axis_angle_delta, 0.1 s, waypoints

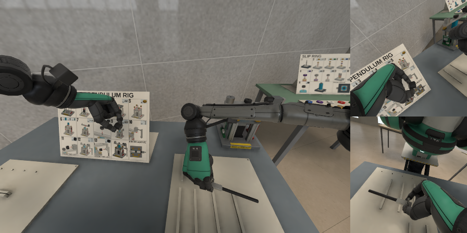R 384 -68 841, -7 -36 -93, -97 22 -1, 3, tips 15 33 124, 16 57 126, 7 45 63, -10 42 56, -22 42 51. L 472 235 978, -4 -26 -97, -98 17 -1, 5, tips 15 -33 124, 16 -62 125, 7 -44 65, -10 -41 58, -22 -41 53. Base. Head 6 21. Camera 202 10 1210, 82 10 -57, 10 -99 -3

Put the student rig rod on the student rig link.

right position: 0.0 0.0 6.0; rotation: -0.68 0.72 -0.14 0.2; gripper: 0.0; thumb: 0.1 1.1 -0.4; index: 0.2 -1.1 -0.4; middle: 0.0 0.0 0.0; ring: 0.0 0.0 0.0; little: 0.1 -0.1 0.1
left position: 0.1 -0.1 0.0; rotation: 0.92 0.37 -0.11 0.5; gripper: 0.0; thumb: 0.1 -0.5 -0.2; index: 0.1 0.6 -0.2; middle: 0.0 0.0 0.1; ring: 0.0 0.0 0.0; little: 0.1 0.1 0.1
base: 0.0 0.0 0.0
